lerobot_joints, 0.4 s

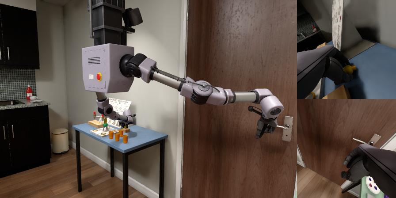R joints 37 58 37 80 -73 -45, 467 -707 236, 3 26 -96, 100 2 4, 19, tips 14 30 125, 22 64 125, 5 63 125, -11 40 66, -27 38 60. L joints 17 10 51 -44 -55 107, 532 481 23, 26 13 -96, -13 -98 -17, 29, tips 15 -25 125, 22 -68 126, 5 -69 125, -11 -40 66, -27 -38 60. Torso joints 618. Base. Camera -648 -946 557, 72 68 -13, 69 -73 1
{"right_j1.pos": 37.2, "right_j2.pos": 57.6, "right_j3.pos": 36.6, "right_j4.pos": 80.4, "right_j5.pos": -72.6, "right_j6.pos": -44.5, "right_grip.pos": 20, "right_thumb_x.pos": 14.4, "right_thumb_y.pos": 29.8, "right_thumb_z.pos": 124.6, "right_index_x.pos": 22.0, "right_index_y.pos": 63.9, "right_index_z.pos": 125.2, "right_middle_x.pos": 5.0, "right_middle_y.pos": 63.2, "right_middle_z.pos": 125.4, "right_ring_x.pos": -11.3, "right_ring_y.pos": 40.2, "right_ring_z.pos": 66.0, "right_little_x.pos": -27.1, "right_little_y.pos": 37.8, "right_little_z.pos": 59.7, "left_j1.pos": 16.7, "left_j2.pos": 9.6, "left_j3.pos": 51.1, "left_j4.pos": -43.7, "left_j5.pos": -54.7, "left_j6.pos": 106.9, "left_grip.pos": 30, "left_thumb_x.pos": 14.6, "left_thumb_y.pos": -24.6, "left_thumb_z.pos": 124.8, "left_index_x.pos": 22.3, "left_index_y.pos": -67.5, "left_index_z.pos": 125.9, "left_middle_x.pos": 5.0, "left_middle_y.pos": -68.6, "left_middle_z.pos": 125.3, "left_ring_x.pos": -11.3, "left_ring_y.pos": -40.2, "left_ring_z.pos": 65.8, "left_little_x.pos": -27.1, "left_little_y.pos": -37.8, "left_little_z.pos": 59.7, "t1.pos": 617.8, "forward.pos": 0.0, "left.pos": 0.0, "turn_left.pos": 0.0}

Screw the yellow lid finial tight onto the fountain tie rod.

{"right_j1.pos": 37.3, "right_j2.pos": 57.6, "right_j3.pos": 36.6, "right_j4.pos": 80.3, "right_j5.pos": -72.7, "right_j6.pos": -44.6, "right_grip.pos": 20, "right_thumb_x.pos": 14.5, "right_thumb_y.pos": 29.8, "right_thumb_z.pos": 124.6, "right_index_x.pos": 22.4, "right_index_y.pos": 64.1, "right_index_z.pos": 125.1, "right_middle_x.pos": 5.0, "right_middle_y.pos": 63.2, "right_middle_z.pos": 125.4, "right_ring_x.pos": -11.4, "right_ring_y.pos": 40.1, "right_ring_z.pos": 65.5, "right_little_x.pos": -27.1, "right_little_y.pos": 37.8, "right_little_z.pos": 59.7, "left_j1.pos": 16.6, "left_j2.pos": 9.6, "left_j3.pos": 51.2, "left_j4.pos": -43.7, "left_j5.pos": -54.8, "left_j6.pos": 106.9, "left_grip.pos": 12, "left_thumb_x.pos": 15.4, "left_thumb_y.pos": -34.6, "left_thumb_z.pos": 123.1, "left_index_x.pos": 21.1, "left_index_y.pos": -60.1, "left_index_z.pos": 124.3, "left_middle_x.pos": 5.0, "left_middle_y.pos": -63.5, "left_middle_z.pos": 124.6, "left_ring_x.pos": -11.4, "left_ring_y.pos": -40.2, "left_ring_z.pos": 65.9, "left_little_x.pos": -27.5, "left_little_y.pos": -38.2, "left_little_z.pos": 59.3, "t1.pos": 617.8, "forward.pos": -0.2, "left.pos": -0.1, "turn_left.pos": 0.0}
